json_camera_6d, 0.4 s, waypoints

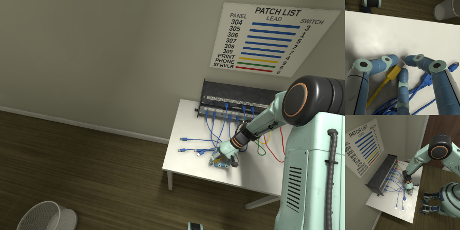R 208 238 754, -50 70 50, -71 -67 23, 17, tips 0 -17 146, 12 7 146, -15 11 146. Base. Camera 758, 0 -62 -78
{"arm": {"position": [0.208, 0.238, 0.754], "rotation": [-0.499, 0.243, -0.832, -0.708, -0.668, 0.230], "gripper": 0.017, "thumb": [0.000, -0.017, 0.146], "index": [0.012, 0.007, 0.146], "middle": [-0.015, 0.011, 0.146]}, "base": [0.000, 0.000, 0.000]}

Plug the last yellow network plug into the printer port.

{"arm": {"position": [0.209, 0.238, 0.755], "rotation": [-0.471, 0.230, -0.851, -0.708, -0.674, 0.210], "gripper": 0.029, "thumb": [0.000, -0.023, 0.147], "index": [0.018, 0.010, 0.147], "middle": [-0.022, 0.012, 0.147]}, "base": [0.000, 0.000, 0.000]}
